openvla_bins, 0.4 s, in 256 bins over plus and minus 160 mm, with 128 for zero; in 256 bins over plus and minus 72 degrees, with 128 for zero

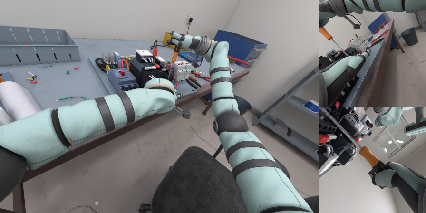R 32 -262 427, -81 -54 23, -47 36 -81, 0, tips 31 65 77, 15 33 53, 5 34 54. L 40 2 484, 2 57 82, -27 79 -54, 25, tips 47 -87 63, 22 -121 81, 3 -129 86. Base. Head -28 15. Camera 315, 24 -72 -65

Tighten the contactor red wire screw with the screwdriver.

129 125 126 128 128 128 0 128 128 128 128 128 128 128 128 128 128 128 128 128 128 128 79 128 128 128 128 128 128 128 128 128 128 128 128 128 128
